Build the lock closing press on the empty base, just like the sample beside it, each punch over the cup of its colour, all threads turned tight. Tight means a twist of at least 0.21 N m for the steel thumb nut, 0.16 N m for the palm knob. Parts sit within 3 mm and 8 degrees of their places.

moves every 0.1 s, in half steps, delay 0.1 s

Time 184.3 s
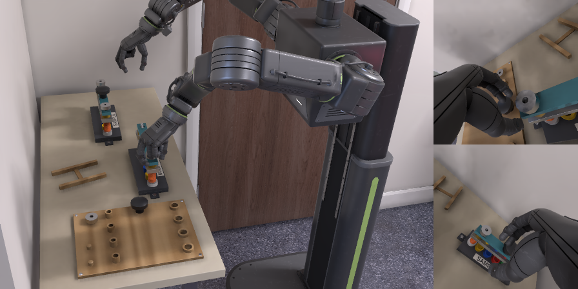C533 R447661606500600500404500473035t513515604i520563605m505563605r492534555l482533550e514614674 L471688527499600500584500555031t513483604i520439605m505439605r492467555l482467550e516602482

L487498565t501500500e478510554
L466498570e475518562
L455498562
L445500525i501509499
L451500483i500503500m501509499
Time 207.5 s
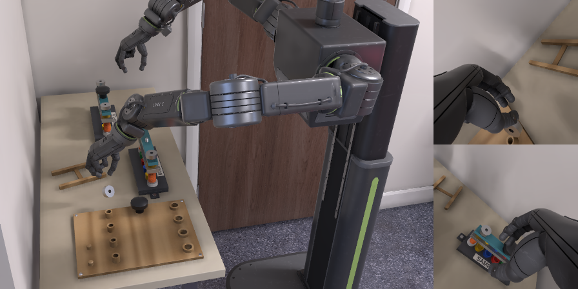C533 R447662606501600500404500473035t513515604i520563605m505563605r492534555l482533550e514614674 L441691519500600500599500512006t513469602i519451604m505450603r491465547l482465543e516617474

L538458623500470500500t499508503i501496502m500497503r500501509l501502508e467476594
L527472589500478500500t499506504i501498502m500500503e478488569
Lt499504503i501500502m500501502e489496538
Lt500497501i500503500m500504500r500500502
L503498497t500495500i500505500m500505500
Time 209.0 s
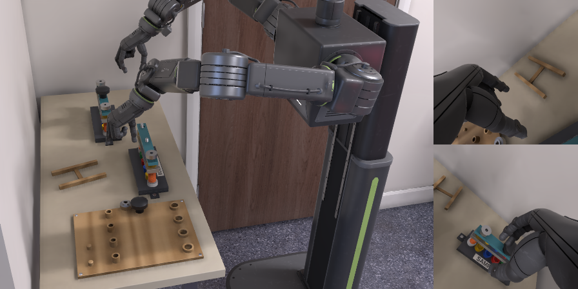C533 R447662606500600500404500473035t513515604i520563605m505563605r492534555l482533550e514614674 L447683541500600500595500531041t513498606i516422607m505466569r492466556l482467550e511612489

Lm500498497
Lt500499500i499501500
L504494494500502500500t500493501i499507501
L506490489497508499500t500488501i500512501
L506490480495518498500t500486501i500509500
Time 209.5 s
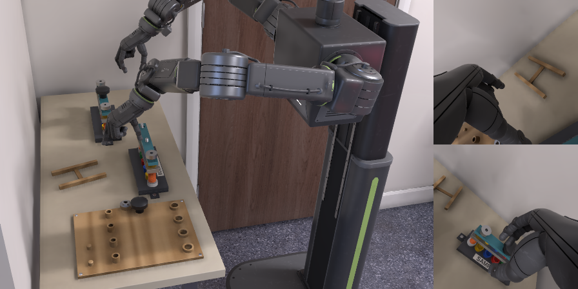C533 R447662606500600500404500473035t513515604i520563605m505563605r492534555l482533550e514614674 L448683541500600500595500530054t513507604i513417606m505464563r492466556l482467550e511612489

L508496474490530498500t500488500i500506499
L508500474488538499500t500489500i500506499
L508504474488544499500t500495500i500509500
L508504479488542499500t500496500i500503500
L507504481489538500500t500497500i500504500e510512469
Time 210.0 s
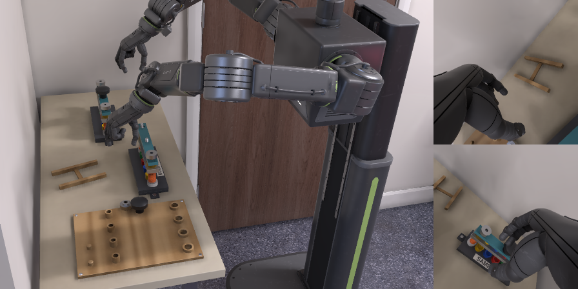C533 R447662606500600500404500473035t513515604i520563605m505563605r492534555l482533550e514614674 L449682536500600493600501510030t513490605i513431606m505464563r492466556l482467550e513610483

L506504484489532500500t500497500e509516472
L507504486492526501500t500499500i500504500m500500499
L506504489494520501500i500501500
L505502491496518500500t500499500
L505502491496518500500
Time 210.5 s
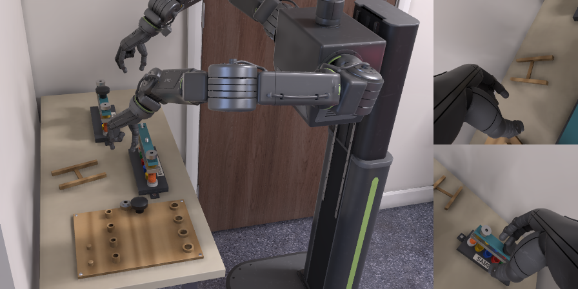C533 R447662606500600500404500473035t513515604i520563605m505563605r492534555l482533550e514614674 L449684533497599486599501486025t513487605i513436606m505464562r492466556l482467550e515612477

L505502491496518500500
L505502491495518502500
L505502491495516502500
L505502491495516502500
L507504490496516502500
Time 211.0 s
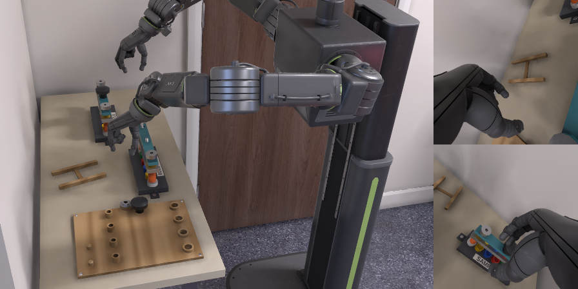C533 R447662606500600500404500473035t513515604i520563605m505563605r492534555l482533550e514614674 L450684531495598483596500473024t513486605i513435606m505464562r492466556l482467550e516612475

L507504490496518502500
L507504490496518502500
L505502491495518502500
L505502491495516502500
L505502491495516502500
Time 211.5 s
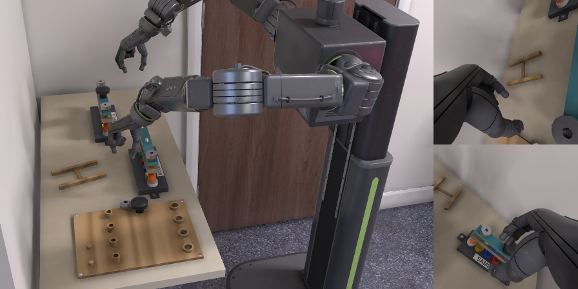C533 R447662606500600500404500473035t513515604i520563605m505563605r492534555l482533550e514614674 L450685529491598480592501461024t513486605i513435606m505464562r492466556l482467550e517612473

L505504491496516502500
L505504491496518502500e506494493
L505504491496518502500
L505502491495518502500
L505502491495518502500
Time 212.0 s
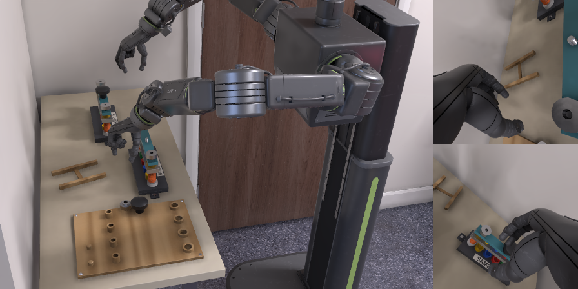C533 R447662606500600500404500473035t513515604i520563605m505563605r492534555l482533550e514614674 L450686527487597478586500450024t513486605i513435606m505464562r492466556l482467550e519612471

L507502490495518504500
L506504489495520504500
L507506486495524504500
L508508483494532505500
L509510481493538508500
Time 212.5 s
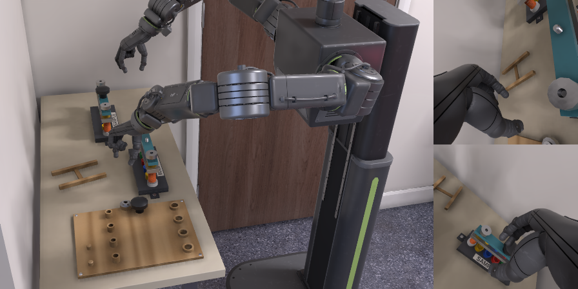C533 R447662606500600500404500473035t513515604i520563605m505563605r492534555l482533550e514614674 L451687525481595477578500438024t513486605i513435606m505464562r492466556l482467550e520611469

L511512480492544510500
L512512477492546510500
L511512475492546512500e514506478
L511512475492546512500e517510475
L512514477492546512500e514512478
